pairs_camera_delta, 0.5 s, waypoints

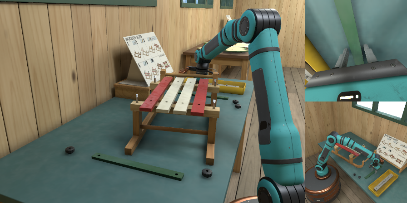R 285 -45 1565, 0 94 33, -39 30 -87, 46. Camera 482, 0 -95 -33

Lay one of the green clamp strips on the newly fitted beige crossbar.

position x=+0 y=+0 z=-1 grip=-46
